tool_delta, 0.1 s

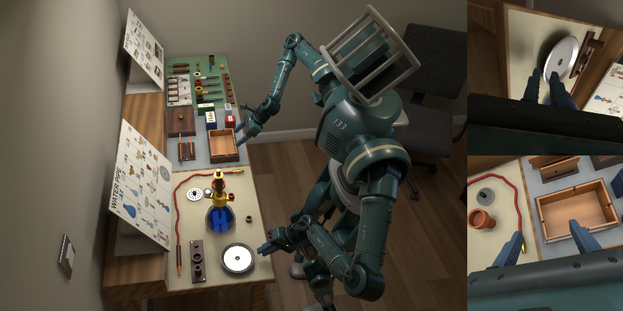R 16 1154 1257, -65 76 -5, -8 0 100, 77. L 103 1237 742, -71 71 -4, -71 -71 -4, 17. Base. Camera 1291, 0 71 70, 100 0 0

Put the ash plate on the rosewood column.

R500500500 L500501522500501499500 B500500500
